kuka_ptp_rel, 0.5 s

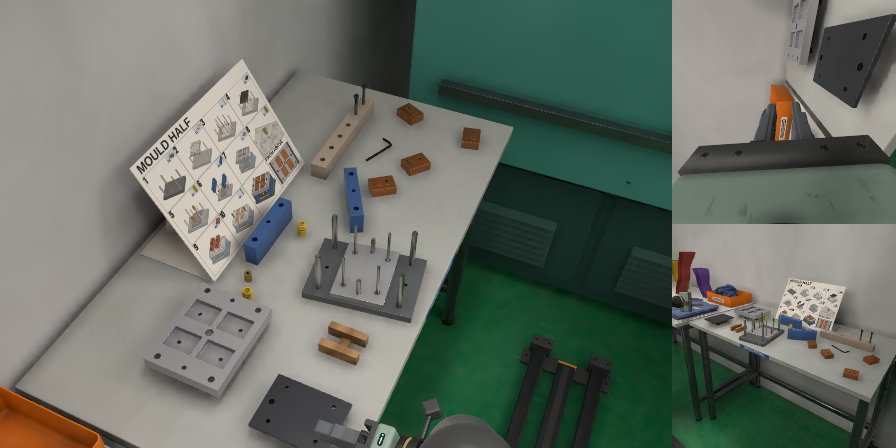R joints 52 30 -18 133 110 80 -81, 393 -341 999, 98 0 -20, -20 -20 -96, 20. Torso joints 510. Base. Camera 155 117 1991, 30 -63 -72, -90 -43 0

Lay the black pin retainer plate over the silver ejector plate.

PTP_REL {A1 6.33, A2 13.56, A3 5.03, A4 0.38, A5 12.29, A6 14.21, A7 -2.22}
